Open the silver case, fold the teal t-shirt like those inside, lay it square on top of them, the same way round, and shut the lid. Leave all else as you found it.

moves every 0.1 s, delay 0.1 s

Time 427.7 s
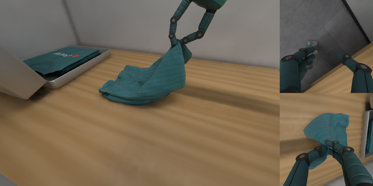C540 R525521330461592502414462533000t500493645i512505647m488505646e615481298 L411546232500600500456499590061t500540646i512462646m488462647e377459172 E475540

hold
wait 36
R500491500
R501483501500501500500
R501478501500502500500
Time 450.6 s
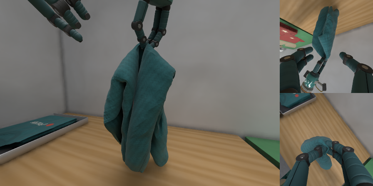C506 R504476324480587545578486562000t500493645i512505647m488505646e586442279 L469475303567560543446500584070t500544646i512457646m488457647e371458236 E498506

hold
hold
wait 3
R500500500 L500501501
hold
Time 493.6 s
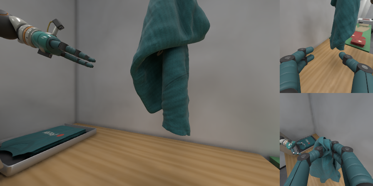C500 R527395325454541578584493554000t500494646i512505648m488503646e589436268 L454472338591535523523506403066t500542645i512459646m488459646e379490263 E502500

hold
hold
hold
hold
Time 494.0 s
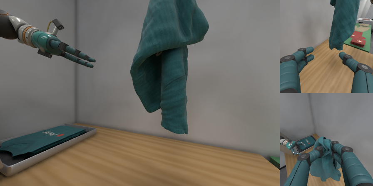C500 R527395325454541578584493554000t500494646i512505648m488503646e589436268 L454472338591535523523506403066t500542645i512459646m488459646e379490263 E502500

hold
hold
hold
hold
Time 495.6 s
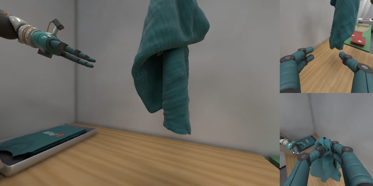C500 R527395325454541578584493554000t500494646i512505648m488503646e589436268 L454472338591535523523506403066t500542645i512459646m488459646e379490263 E502500

E492500
E471500
E447500
E436500
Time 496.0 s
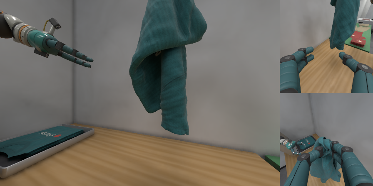C500 R521395327449541575581493559000t500494646i512505648m488503646e587436274 L448472335589535529529506404066t500542645i512459646m488459646e377490255 E499500

E447500
hold
hold
hold
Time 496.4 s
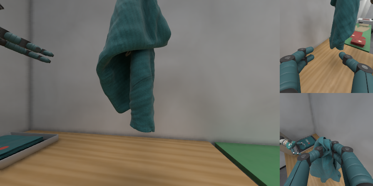C500 R501395329434541563567493574000t500494646i512505648m488503646e576436291 L427472321581535547548506412066t500542645i512459646m488459646e375490229 E487500

hold
hold
hold
L501502500t500499500i500501500m500501500
L503510500500500499500t500495500i500505500m500505500
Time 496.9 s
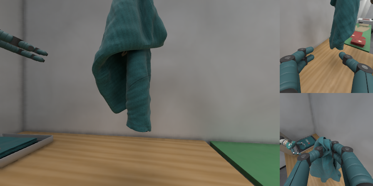C500 R500395329434541563566493575000t500494646i512505648m488503646e576436291 L427473321581535548549506413066t500542645i512459646m488459646e375490228 E486500

L506519501501502498500t500499500i500501500m500501500
L508525502502503497500t500491499i500507500m500507500
R500500500 L510528503502503496500t500497500i500503500m500502500
L512531503502504496500t500490498i500508499m500508499
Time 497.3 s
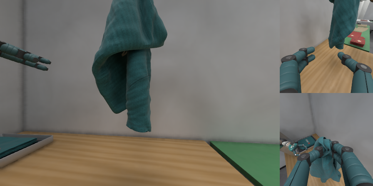C500 R500395329434541563566493575000t500494646i512505648m488503646e576436291 L430482321584530545546506411055t500536645i512464646m488464646e376498228 E486500

L514532504502504496500t500501500i500500501m500499500
L516532504502504495500i500499500m500499500
L518532505503504495500
L519531506503504495500
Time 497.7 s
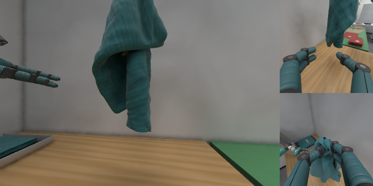C500 R500395329434541563566493575000t500494646i512505648m488503646e576436291 L437496323588523541541506409054t500536645i512465646m488465646e380509229 E486500

L521530506503505495500e514522507
L523528506503505495500
L525524507503505495500
L526522508503505495500
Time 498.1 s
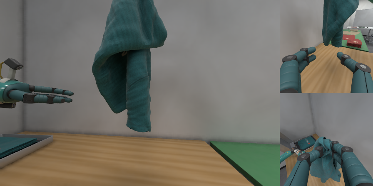C500 R500395329434541563566493575000t500494646i512505648m488503646e576436291 L446508326593514535535508406055t500536645i512464646m488465646e386519233 E486500

L526517508503505495500
L526512507502504495500
L526507507502504496500
L527504508
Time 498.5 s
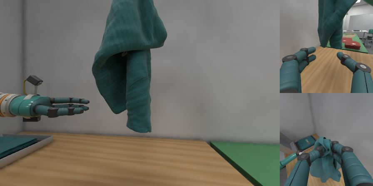C500 R500395329434541563566493575000t500494646i512505648m488503646e576436291 L458513329595506529529509405055t500536645i512464646m488465646e395525239 E486500

L528503508
L528502508500500500500
L527502508
L526501508
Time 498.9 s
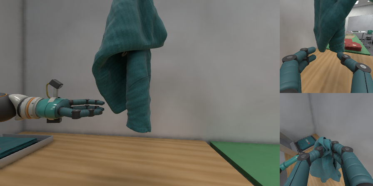C500 R500395329434541563566493575000t500494646i512505648m488503646e576436291 L471514333596505528528509404055t500536645i512464646m488465646e401526244 E486500

L525501507
L523500507
L519501506
L511500503
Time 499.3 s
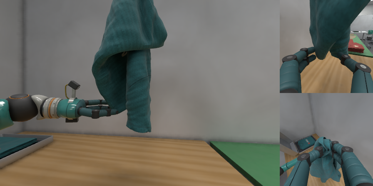C500 R500395329434541563566493575000t500494646i512505648m488503646e576436291 L480514336596505529528509404055t500536645i512464646m488465646e406527248 E486500

hold
hold
hold
hold
hold
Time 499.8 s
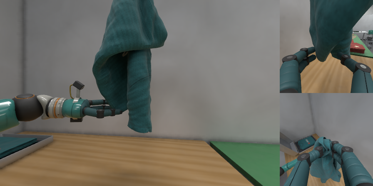C500 R500395329434541563566493575000t500494646i512505648m488503646e576436291 L480514336596505529528509404055t500536645i512464646m488465646e406527248 E486500

hold
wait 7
L500499501t500496500i500504500m500504500
Li500505500m500505500
L500498501t500496500
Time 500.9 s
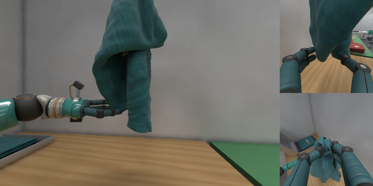C500 R500395329434541563566493575000t500494646i512505648m488503646e576436291 L480514336596505529528509405052t500535645i512466646m488466646e406527248 E486500

Lt500496500i500505500m500505500
L500498501t500496500i500505500m500505500
Lt500496500i500505500
L500499501t500496500i500505500m500504500
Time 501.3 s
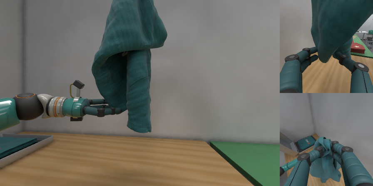C500 R500395329434541563566493575000t500494646i512505648m488503646e576436291 L480513337596505529528509405042t500530645i512471646m488472646e406526249 E486500

L500499501t500496500i500505500m500504500
L500498501t500496500i500504500m500504500
Lt500496500i500504500m500504500
Lt500496500i500504500m500504500
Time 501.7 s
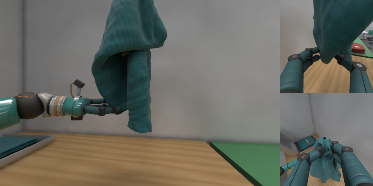C500 R500395329434541563566493575000t500494646i512505648m488503646e576436291 L480513337596505529528509404032t500525645i512477646m488476646e406526249 E486500

Lt500496500i500504500m500504500
Lt500496500i500504500m500504500
Lt500496500i500504500m500504500
Lt500496500i500504500m500504500
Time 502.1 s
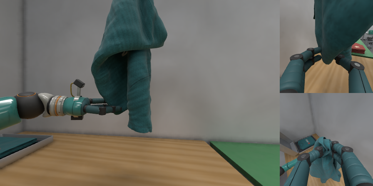C500 R500395329434541563566493575000t500494646i512505648m488503646e576436291 L480513337596505529528509404021t500520645i512482646m488481646e406526249 E486500

Lt500496500i500504500m500504500
Lt500496500i500504500m500504500
Lt500496500i500504500m500504500
Lt500496500i500504500m500504500
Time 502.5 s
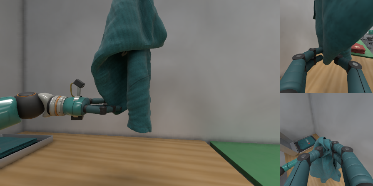C500 R500395329434541563566493575000t500494646i512505648m488503646e576436291 L480513337596505529528509404012t500515645i512486646m488486646e406526249 E486500

Lt500496500i500505500m500504500
Lt500496500m500504500
Lt500496500i500505500m500504500
Lt500496500i500505500m500504500
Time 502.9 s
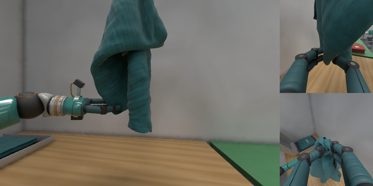C500 R500395329434541563566493575000t500494646i512505648m488503646e576436291 L480513337596505529528509405003t500511645i512491647m488490647e406526249 E486500

Lt500496500i500505500m500505500
Lt500495500i500506500m500505500
Lt500499499i500507499m500506499
Lt500499499i500508499m500508499
Lm500508499
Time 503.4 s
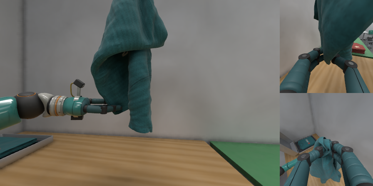C500 R500395329434541563566493575000t500494646i512505648m488503646e576436291 L480513337596505529528509405002t500513647i512494648m488493648e406526249 E486500

Lt500492497i500507497m500506497
Lt500478490i500516491m500515492
Lt500468482i500524486m500522487
Lt500466479i500527484m500526485
Lt500466479
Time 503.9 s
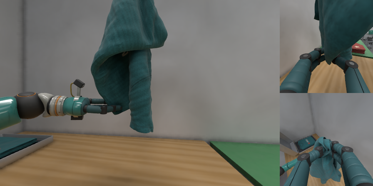C500 R500395329434541563566493575000t500494646i512505648m488503646e576436291 L480513337596505529528509404000t500512646i512496648m488494648e406526249 E486500

hold
hold
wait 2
R508504499 L494495500
R516508498500500501500 L488491501499500501500
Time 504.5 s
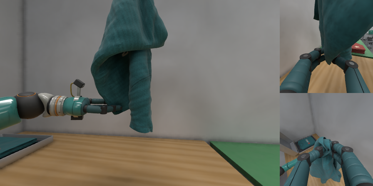C500 R501396329434541563566493575000t500494646i512505648m488503646e577437291 L479512337596505529528509404000t500512646i512495648m488494648e406525249 E486500

R522510498 L485488501499499502500
R523511498500499501500 L484487501498499502500
R524512498500499502500 L483486501
R525514498500499502500e528515498 L482484502498500502500
